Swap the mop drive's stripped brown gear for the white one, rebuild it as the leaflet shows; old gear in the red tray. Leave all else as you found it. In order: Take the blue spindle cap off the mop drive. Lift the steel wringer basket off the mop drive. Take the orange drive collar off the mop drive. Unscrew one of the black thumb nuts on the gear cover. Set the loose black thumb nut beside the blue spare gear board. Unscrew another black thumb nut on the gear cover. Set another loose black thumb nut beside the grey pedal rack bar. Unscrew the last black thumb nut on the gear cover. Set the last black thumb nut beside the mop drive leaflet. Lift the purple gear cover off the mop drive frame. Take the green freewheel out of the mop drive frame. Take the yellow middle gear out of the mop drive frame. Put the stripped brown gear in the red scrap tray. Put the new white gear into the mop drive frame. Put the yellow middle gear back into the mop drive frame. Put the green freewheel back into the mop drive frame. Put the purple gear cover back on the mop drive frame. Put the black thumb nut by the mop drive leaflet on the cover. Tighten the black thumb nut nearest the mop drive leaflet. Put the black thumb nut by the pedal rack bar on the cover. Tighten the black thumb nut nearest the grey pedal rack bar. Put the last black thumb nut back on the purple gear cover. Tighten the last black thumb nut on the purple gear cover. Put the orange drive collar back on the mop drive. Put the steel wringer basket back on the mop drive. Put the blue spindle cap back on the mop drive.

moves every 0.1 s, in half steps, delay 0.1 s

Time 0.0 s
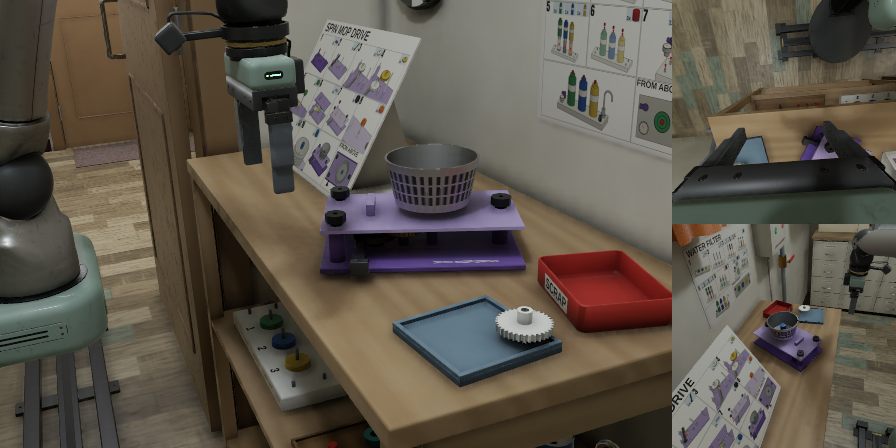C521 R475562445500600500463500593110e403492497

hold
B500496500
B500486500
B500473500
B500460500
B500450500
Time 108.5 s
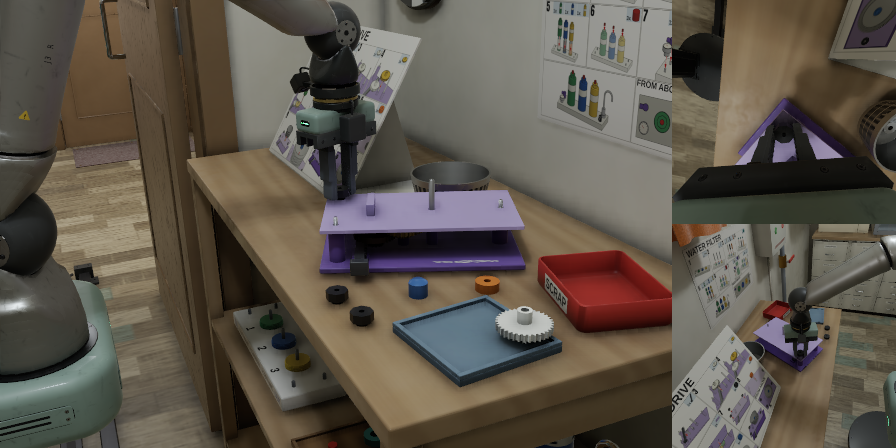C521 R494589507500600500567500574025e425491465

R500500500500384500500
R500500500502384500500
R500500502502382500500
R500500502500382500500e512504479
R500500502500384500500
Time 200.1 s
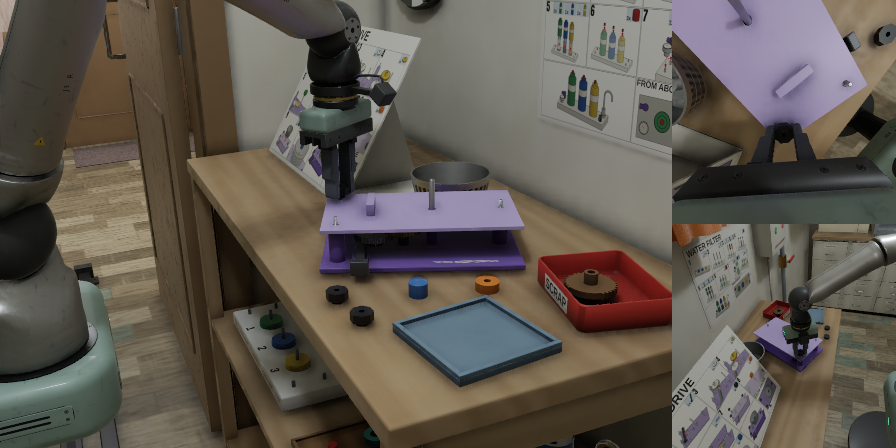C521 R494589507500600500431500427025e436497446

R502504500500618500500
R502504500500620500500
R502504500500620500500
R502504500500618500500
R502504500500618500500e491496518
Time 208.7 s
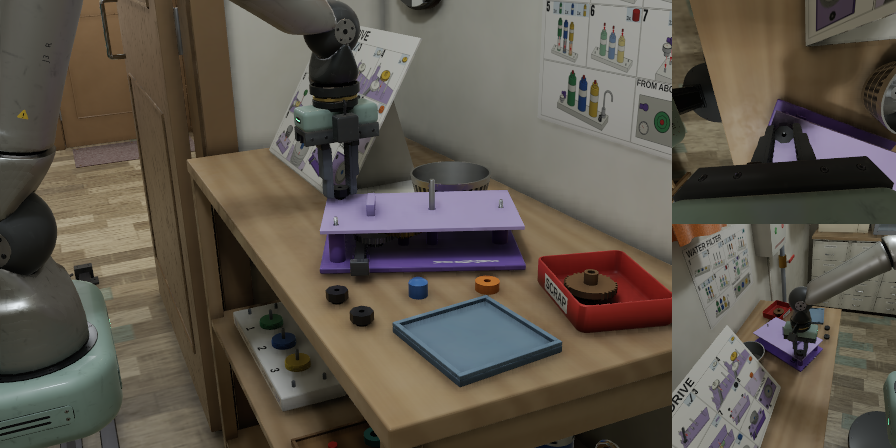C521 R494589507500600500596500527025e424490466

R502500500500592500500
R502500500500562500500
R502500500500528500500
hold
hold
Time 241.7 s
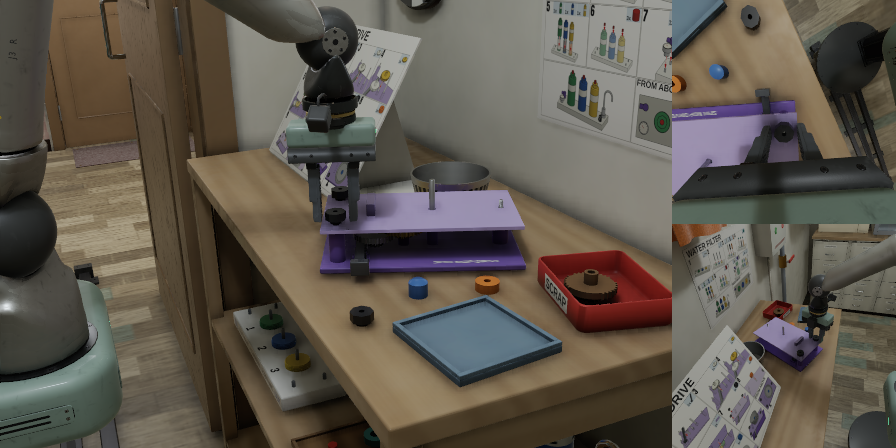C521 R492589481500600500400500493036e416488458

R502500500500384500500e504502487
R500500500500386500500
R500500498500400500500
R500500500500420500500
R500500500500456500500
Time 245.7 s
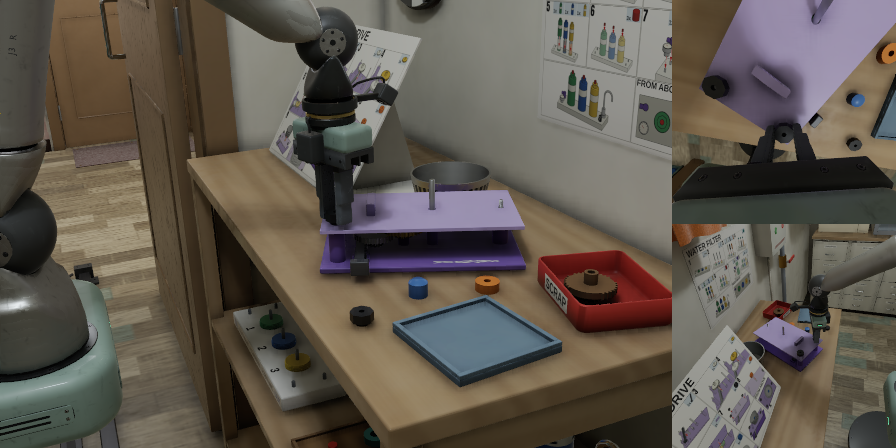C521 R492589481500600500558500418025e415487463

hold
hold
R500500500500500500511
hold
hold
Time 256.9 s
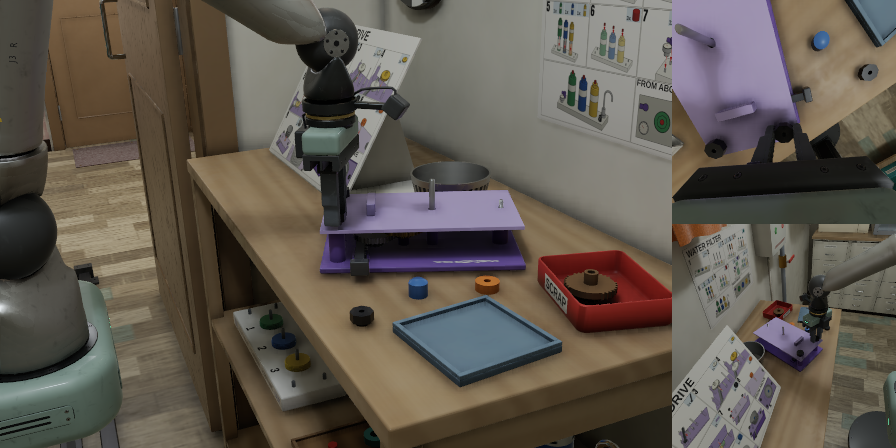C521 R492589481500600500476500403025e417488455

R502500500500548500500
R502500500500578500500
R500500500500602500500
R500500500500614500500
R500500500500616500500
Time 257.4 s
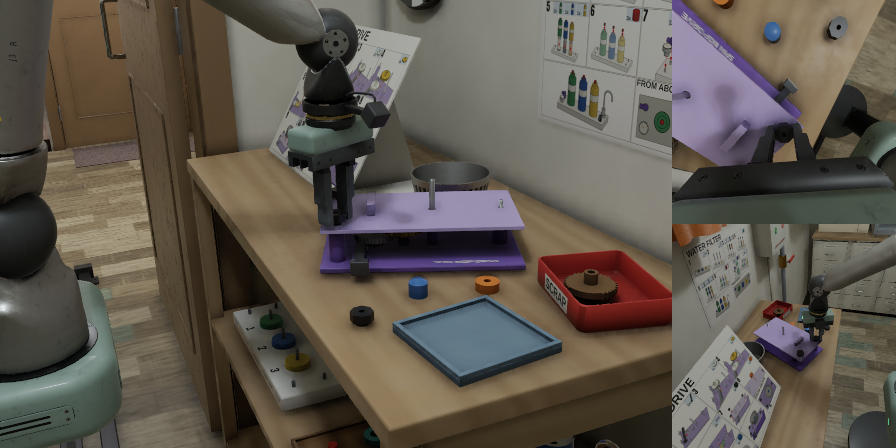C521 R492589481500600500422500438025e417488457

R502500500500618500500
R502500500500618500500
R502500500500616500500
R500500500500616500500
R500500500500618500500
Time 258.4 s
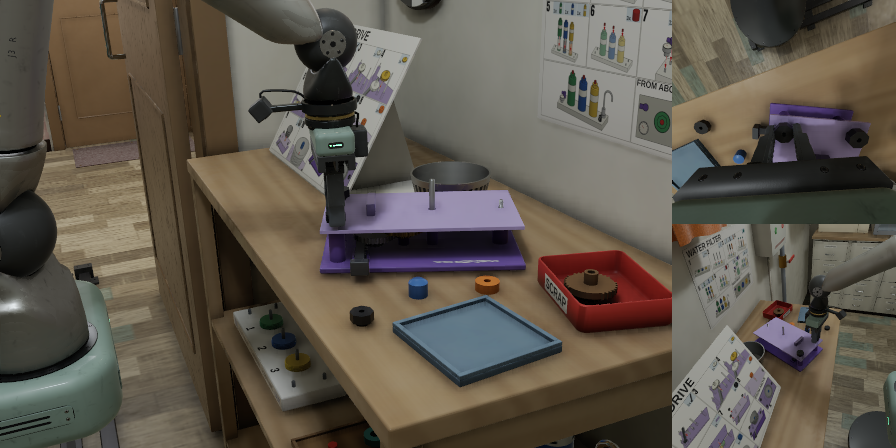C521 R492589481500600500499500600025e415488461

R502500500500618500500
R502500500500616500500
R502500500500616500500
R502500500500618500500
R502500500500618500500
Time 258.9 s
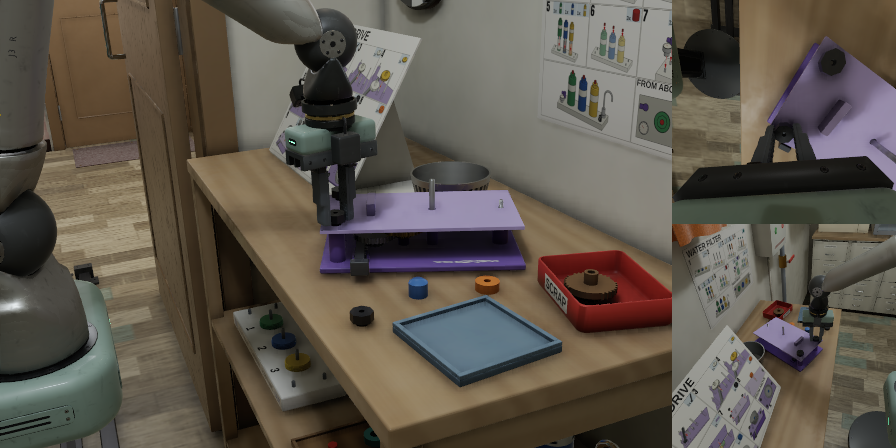C521 R492589481500600500594500534025e415488462

R502500500500618500500
R502500500500616500500
R502500500500616500500
R502500500500608500500
R502500500500592500500
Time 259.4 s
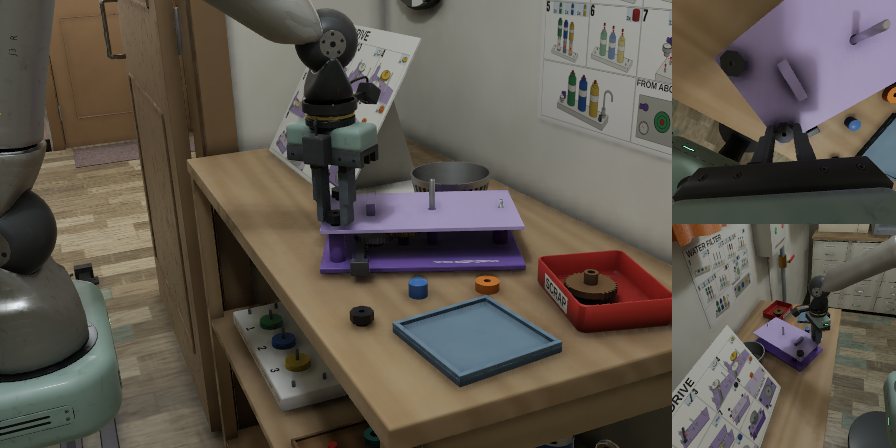C521 R492589481500600500580500440025e415488463

R502500500500562500500
R502500500500528500500
hold
hold
R502500500500500500511
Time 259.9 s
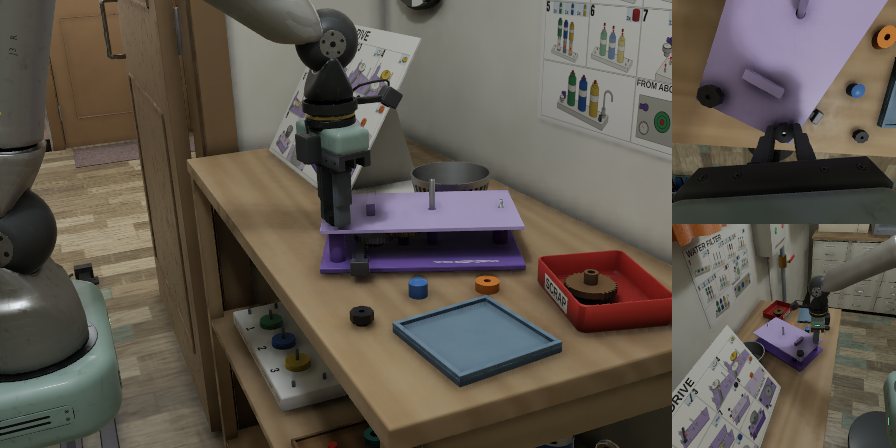C521 R492589481500600500551500414025e415488464

hold
hold
hold
hold
R500500500500498500500
R498500500500494500500
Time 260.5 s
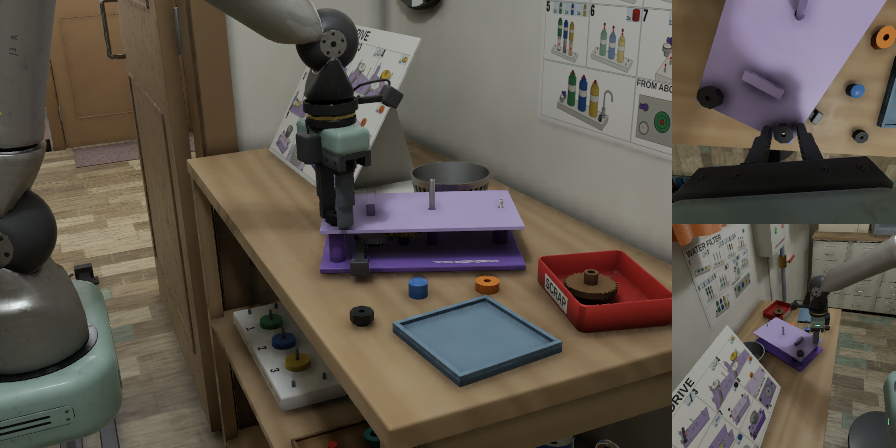C521 R493589481500600500551500414036e415488464

R500500500500476500500
R500500500500452500500
R500500500500422500500
R500500500500398500500
R500500500500388500500
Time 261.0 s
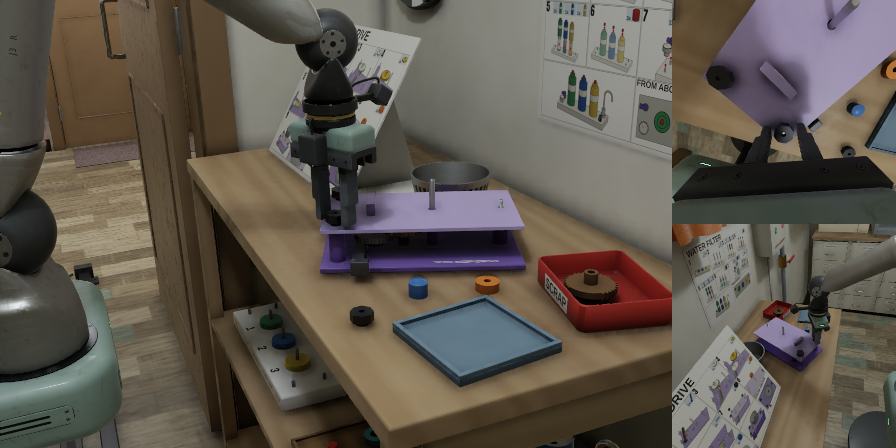C521 R493589481500600500578500438036e415488463

R500500498500388500500
R500500500500388500500
R500500500500388500500
R500500500500388500500e504500489
R500500500500388500500
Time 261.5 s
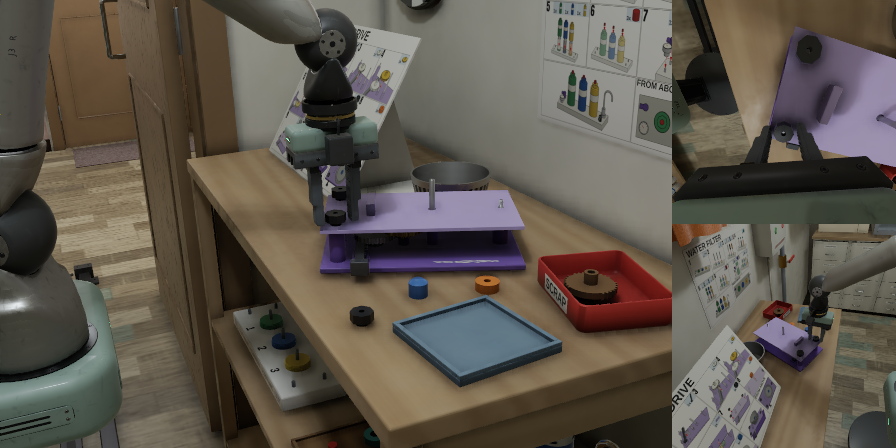C521 R493589481500600500592500539036e415488462

R500500500500388500500
R498500502500388500500
R500500500500388500500
R500500500500388500500
R500500500498388500500
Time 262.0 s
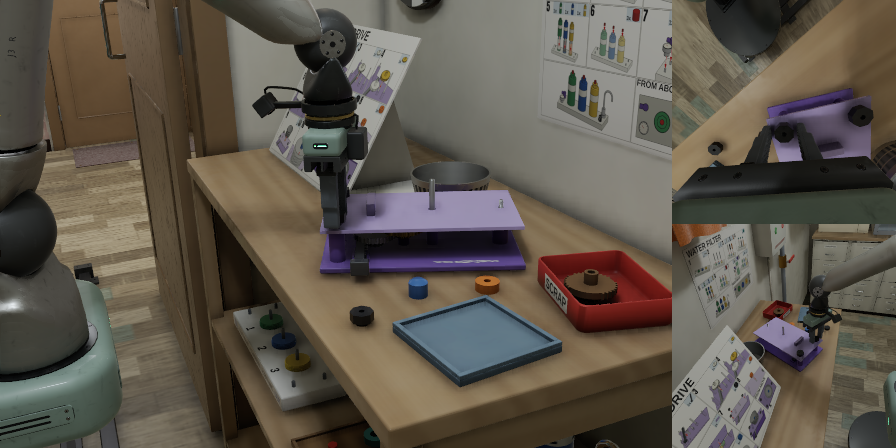C521 R492589481500600500510499600036e415487460

R500500500498388500500
R500500500500388500500
R500500500500388500500
R500500500500388500500
R500500500500390500500
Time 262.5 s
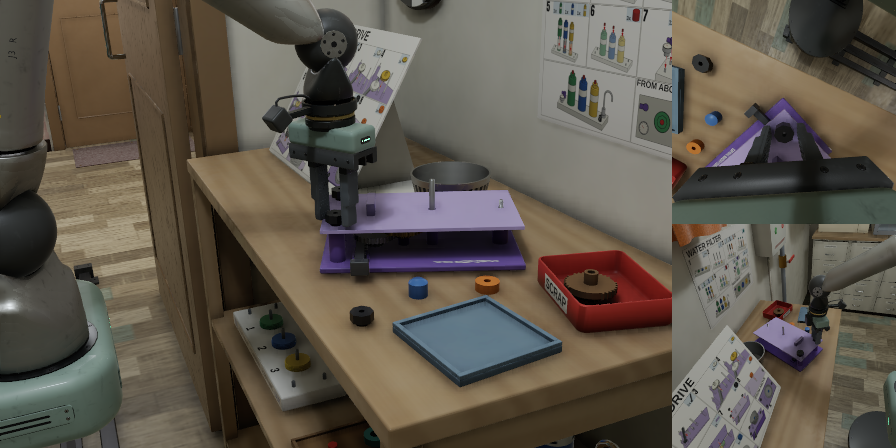C521 R492589481500600500417500556036e416488459

R500500498500388500500e504502487
R500500500500392500500
R502500500500412500500
R500500500500438500500
R500500500500466500500
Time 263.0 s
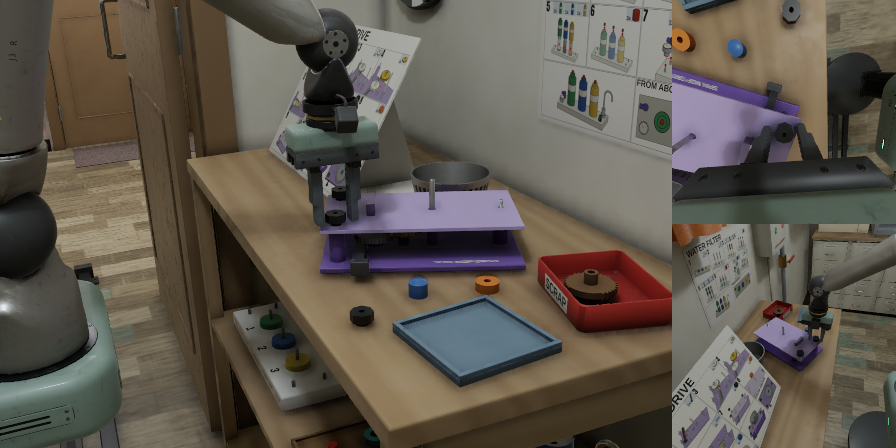C521 R493589481500600500408500462036e417488457

hold
hold
hold
R500500500500500500464
hold
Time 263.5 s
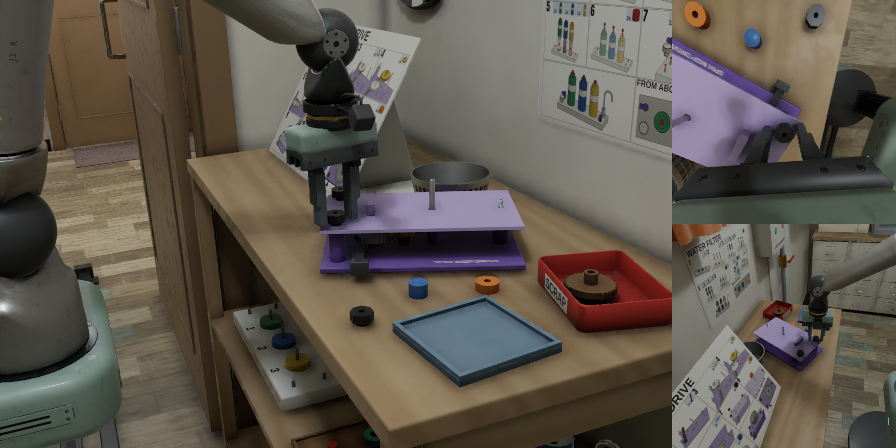C521 R493589481500600500414500448036e417488457

hold
hold
R500500500500514500500
R500500500500536500500
R500500500500562500500
R500500500500588500500
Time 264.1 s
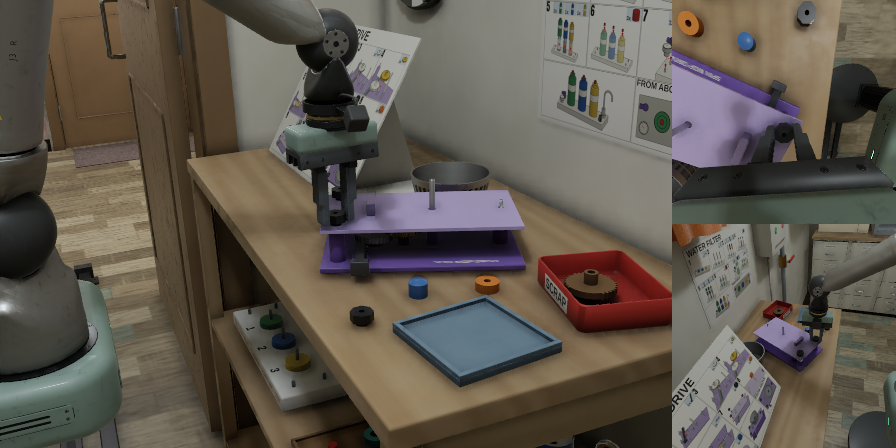C521 R492589481500600500409500460025e417488457

R500500500500602500500
R500500500500608500500
R500500500500610500500
R502500500500608500500
R502500500500608500500
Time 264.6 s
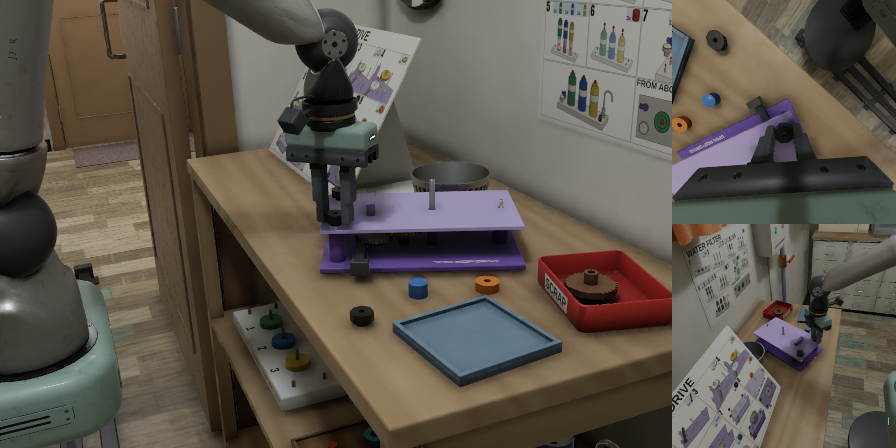C521 R492589481500600500414500551025e416488459

R502500500500610500500
R502500500500608500500
R502500500500608500500
R502500500500610500500
R502500500500610500500
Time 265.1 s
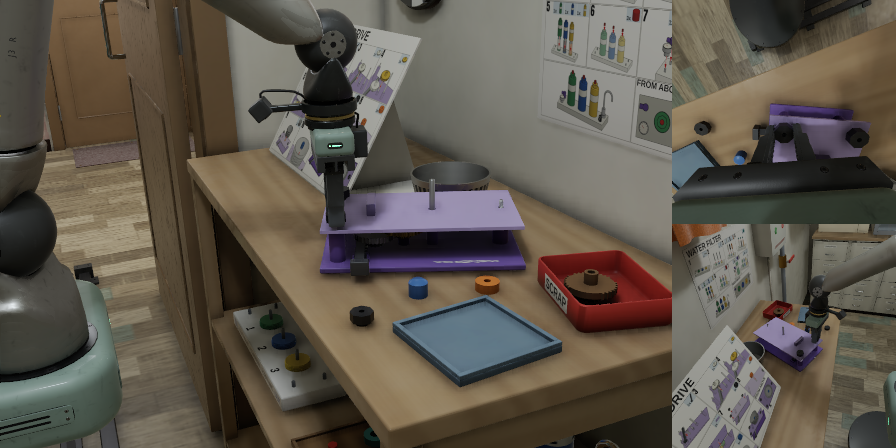C521 R492589481500600500500500600025e416488461

R502500500500608500500
R502500500500608500500
R502500500500596500500
R502500498500576500500
R502500498500550500500
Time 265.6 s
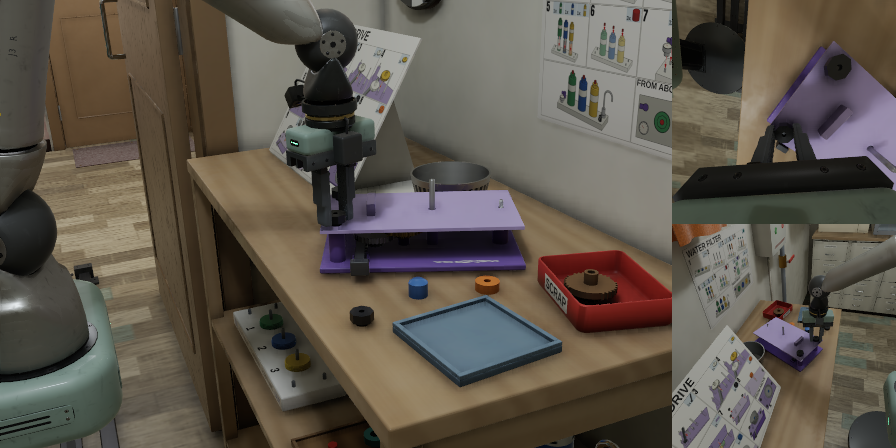C521 R492589481500600500584500555025e415488462

hold
R502500500500508500500
hold
hold
R502500498500502500513
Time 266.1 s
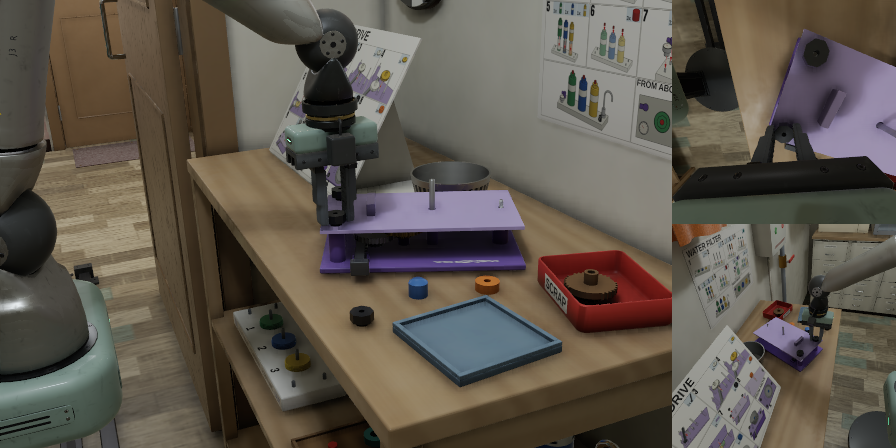C521 R492589481500600500593500536025e415488462

hold
hold
hold
R498486500
R500464500
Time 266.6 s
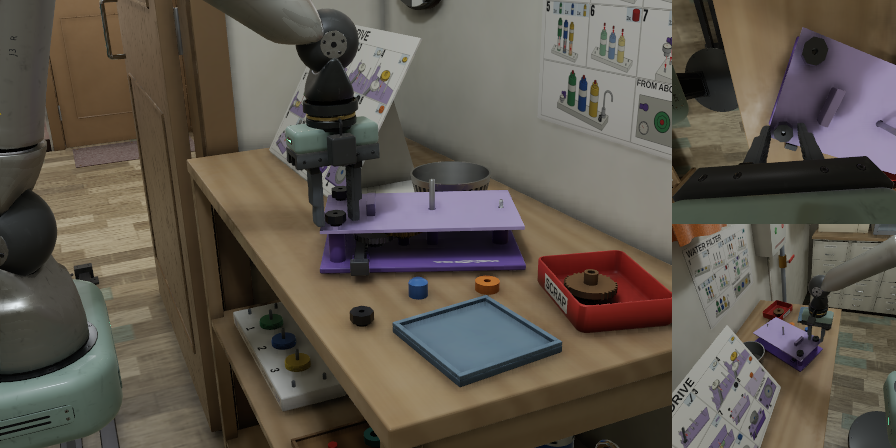C521 R493589481500600500594500535038e415488462

R501450496500488500500
R502450487500470500500
R503466475500446500500
R506490464500420500500
R508510458500404500500
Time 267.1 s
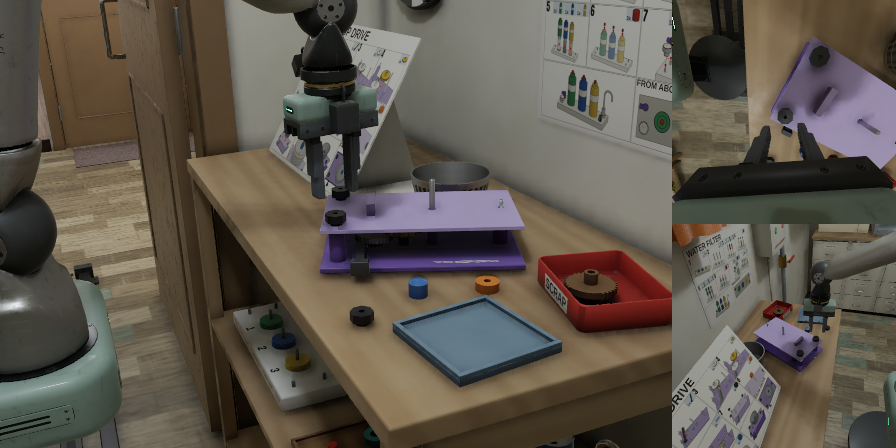C521 R493579478500600500583500555038e411486462

R508522454500398500500
R508528454500396500500
R508528454500396500500e515504481
R508528454500394500500
R507528452500394500500
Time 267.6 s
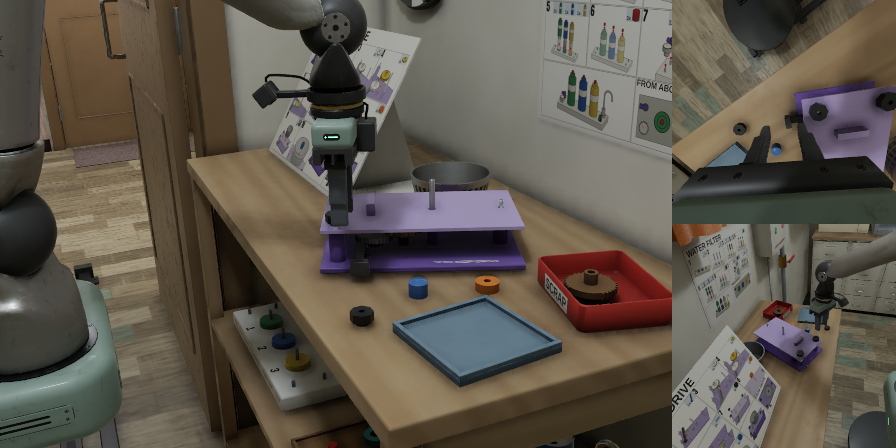C521 R495584466500600501503499600038e414487458

R508528456500396498500
R508526454500396498500
R508526454498396500500
R508528456498396500500
R508526456500396500500
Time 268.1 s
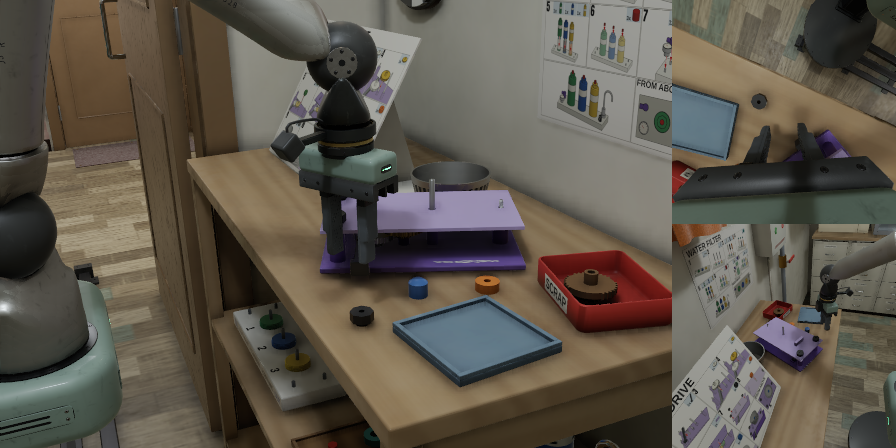C521 R498592452499600500412499548038e420489452

R508526454500396500500
R507524460500410498500
R505518471500432498500
R503510483500458500500
R503504493500482500500
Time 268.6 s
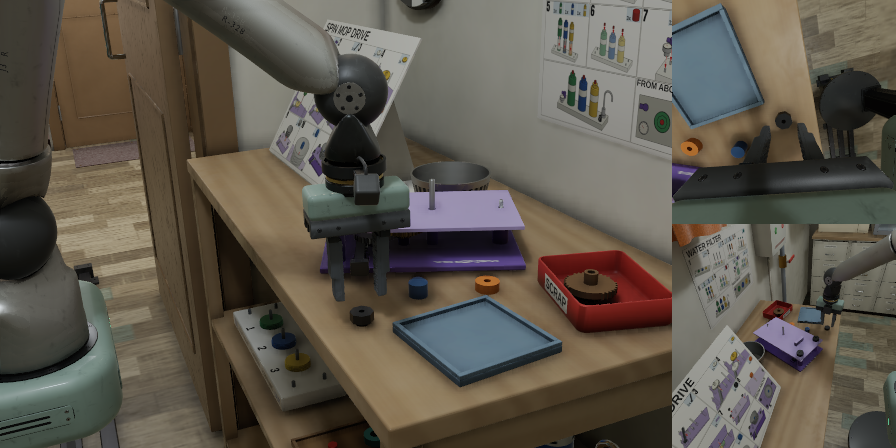C521 R499598442500600500404500474038e423491447

hold
R500500500500500500500
hold
hold
hold
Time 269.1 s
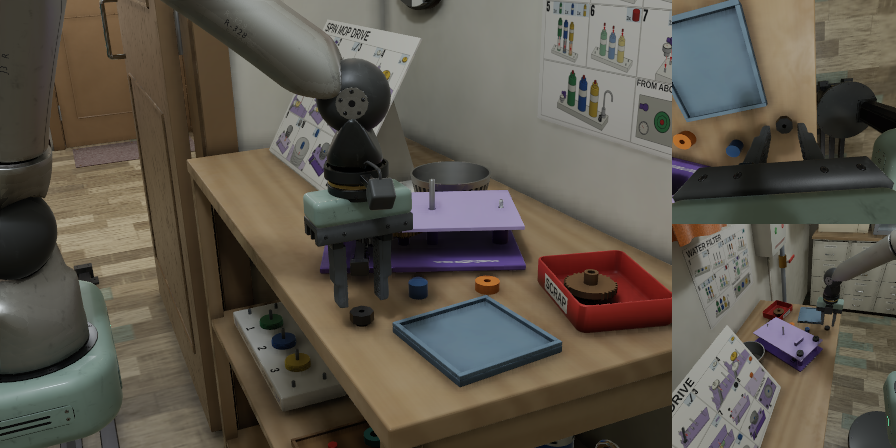C521 R500599441500600500406500466038e424491446

hold
R498516500
R498532500e514508485
R500532500
R500522500
R500512500
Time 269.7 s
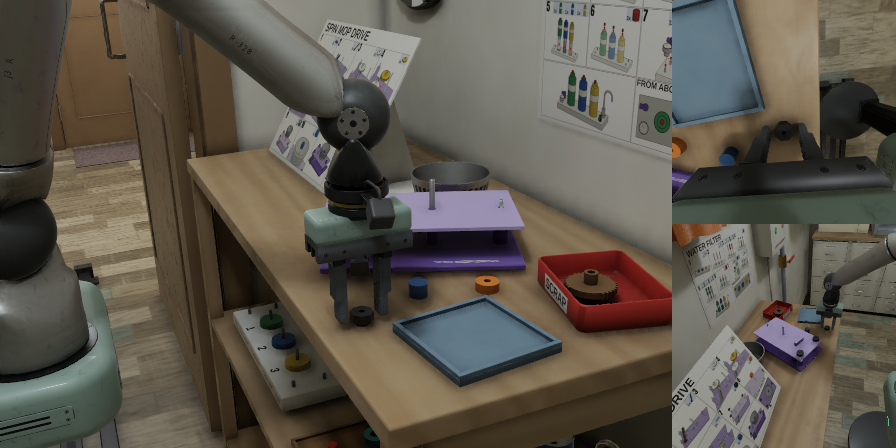C521 R499604441500600500406500466038e426492444

R500504500500500500462
R500500500
hold
hold
R500496500
R500476502500498500500
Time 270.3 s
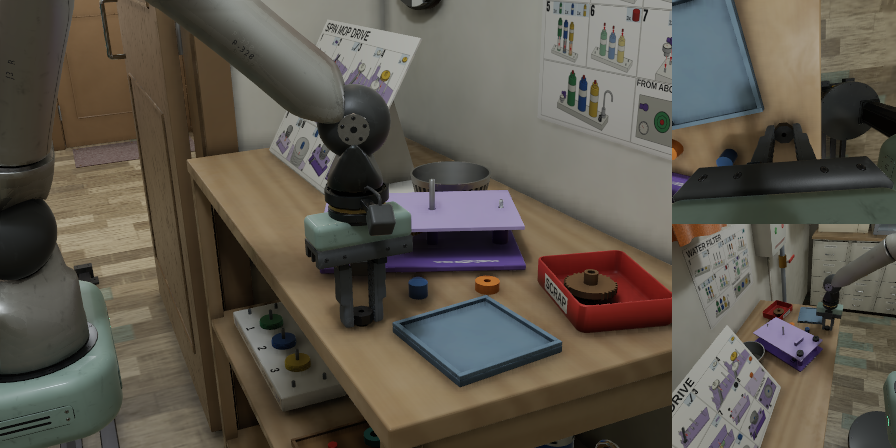C521 R499605441500600500406500466025e427493444

R505452505500496500500
R517436517500488500500
R534430532500478500500
R553444553500464500500
R567464567500454500500
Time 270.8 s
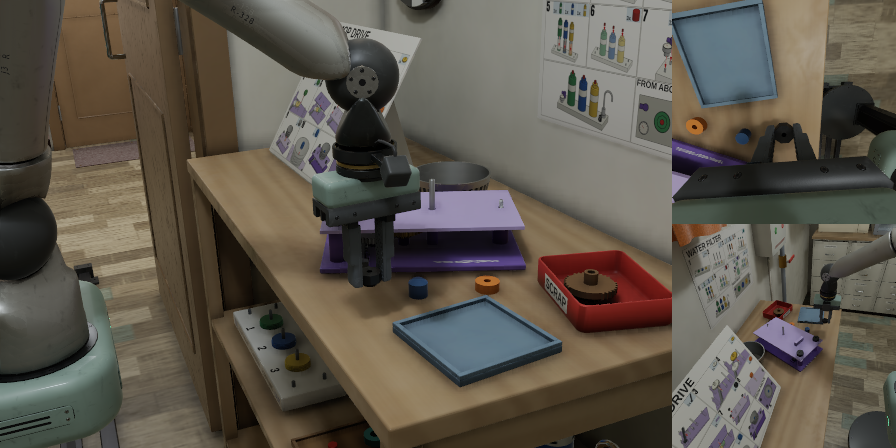C521 R503592445500600500410500457025e423491446

R575482574500450500500
R575490574500450500500
R577494575500450500500
R577494575500448500500
R575494576500448498500
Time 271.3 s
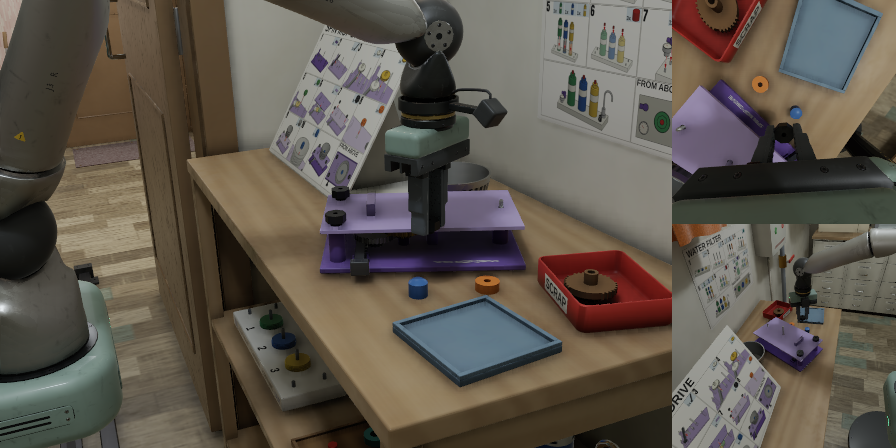C521 R523586465499600500439499421025e440499446

R575494576502450498500
R575494574502450500500
R572494570500452500500
R557494556500462498500
R540496539500474498500
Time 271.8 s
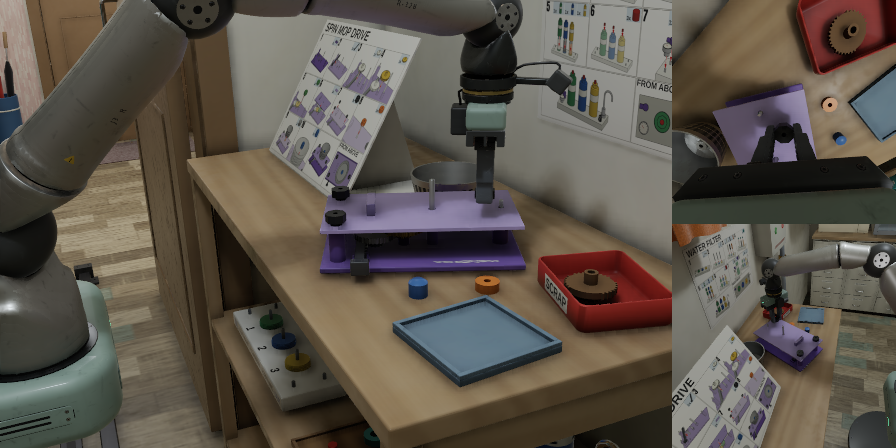C521 R545584487499600500487500401025e463517455

R520498519500486500500
hold
hold
R500500500
hold
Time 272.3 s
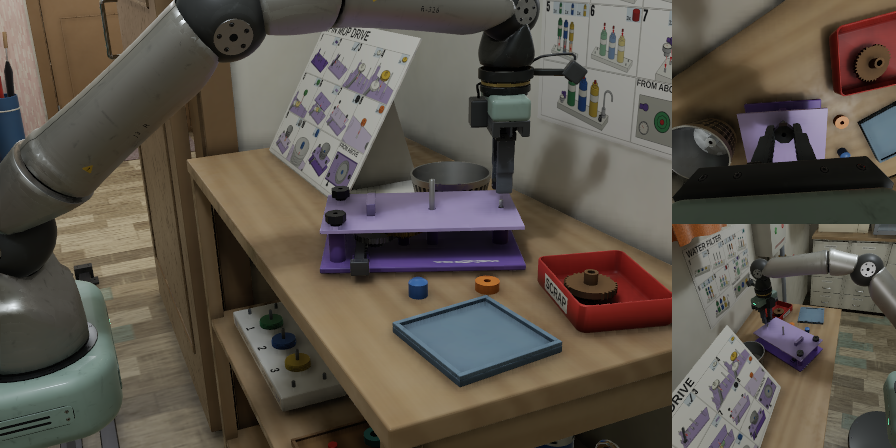C521 R549584490500600500496500400025e466519457

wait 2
R500502500
R502506502
R502512502
R500514500
R498514500
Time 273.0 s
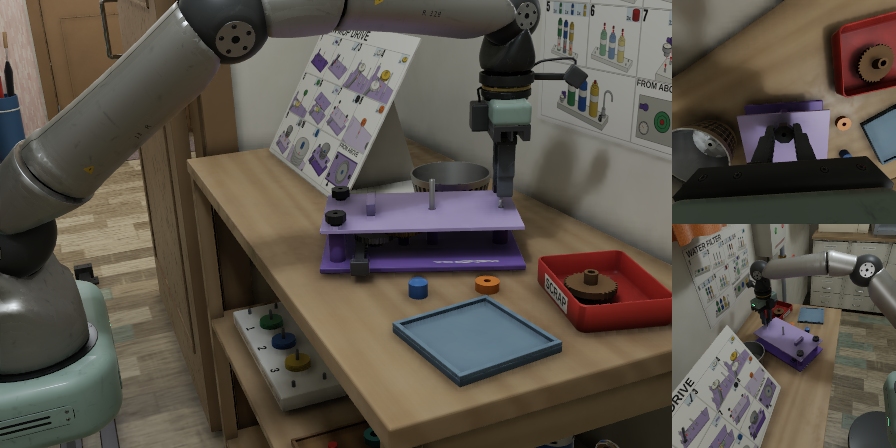C521 R549586491499600500496500400025e466520457

R500514500
R500514500
R500510500502502500500
R500506500502522498500
R502502500500550500500
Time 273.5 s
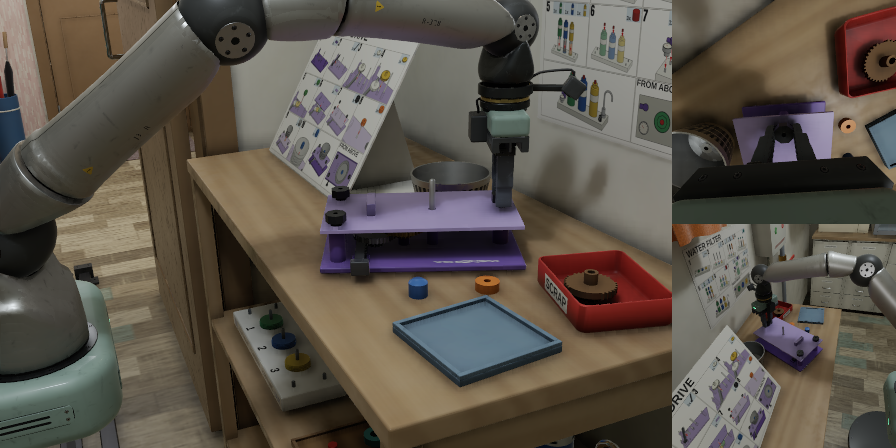C521 R549589491500600500493500400025e466520456

R502502500500580500500
R502502500500602500500
R502502500500612500500
R502502500500614500500
R502502500500614500500
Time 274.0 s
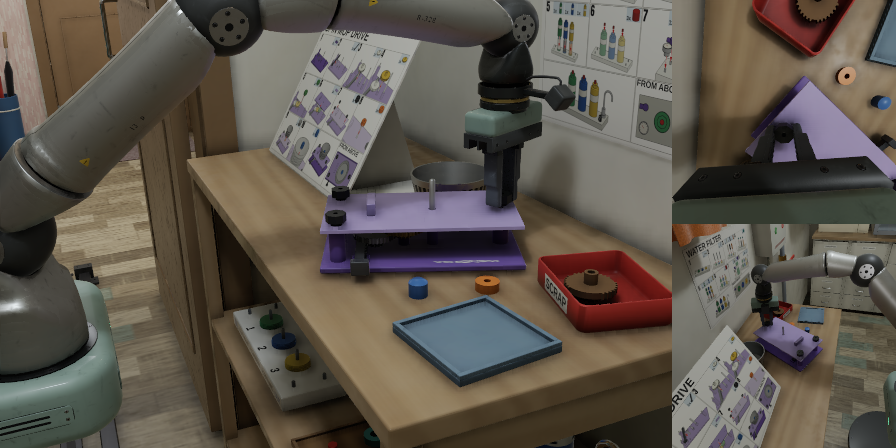C521 R549589491500600500420500440025e465518460

R502502500500614500500
R502502500500614500500
R502502500500614500500
R502502500500614500500
R502502500500614500500
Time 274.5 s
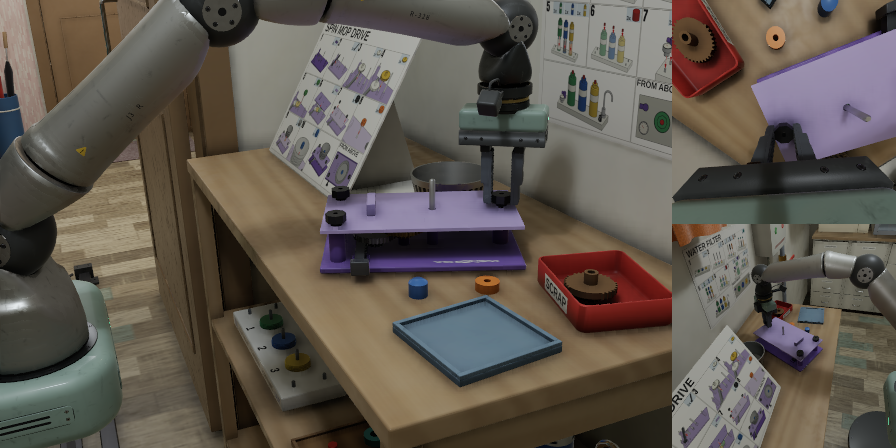C521 R549589491500600500409500542025e463517466

R502502500500614500500
R502502500500614500500
R502502500500614500500
R502502500500614500500
R502502500500614500500e499500514
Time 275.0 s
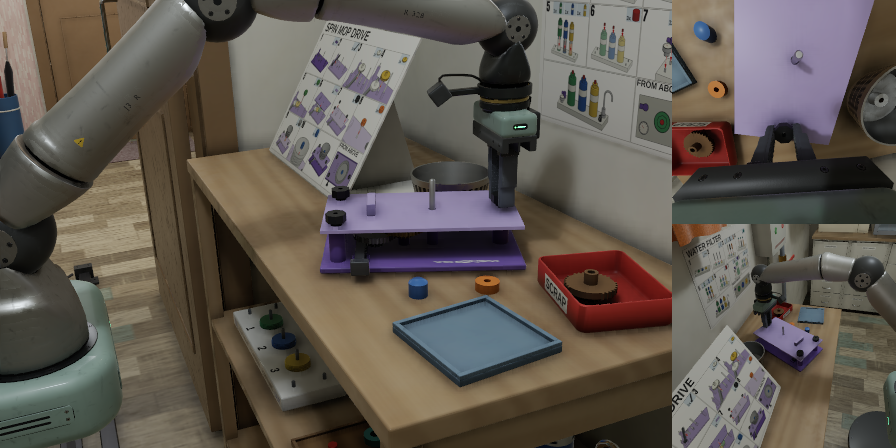C521 R549589491500600500494500600025e462516473

R502502500500614500500
R502502500500612500500
R502502500500614500500
R502502500500614500500
R502502500500614500500
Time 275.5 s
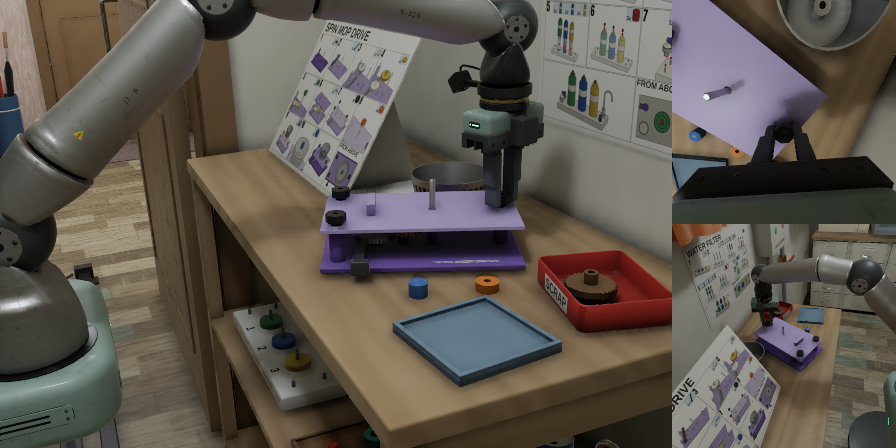C521 R549589491500600500585500553025e461516478

R502502500500614500500
R502502500500614500500
R502502500500614500500
R502502500500610500500
R502502500500590500500
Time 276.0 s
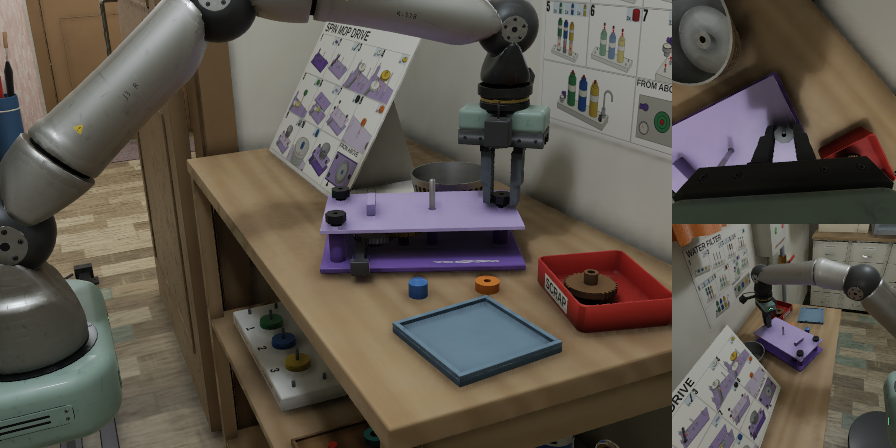C521 R549589491500600500587500450025e460517484

R502502500500564500500
R502502500500534500500
hold
hold
R502502500500500500511
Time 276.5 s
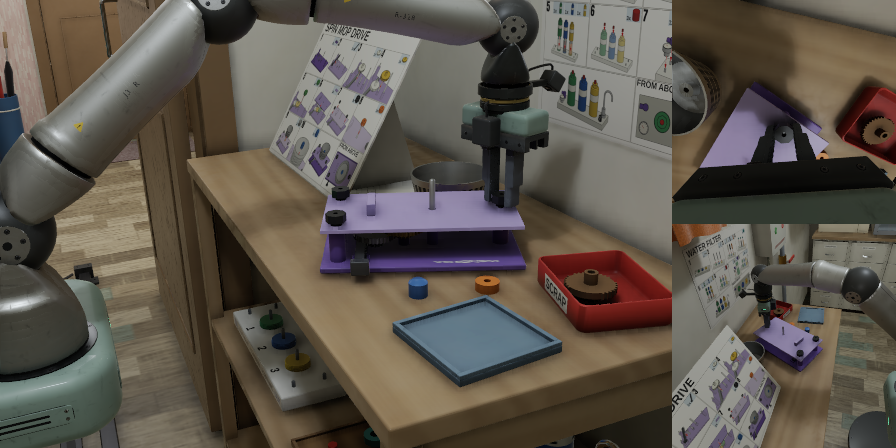C521 R549589491500600500561500420025e460518487

hold
hold
hold
R500500500500494500500
R500500500500468500500
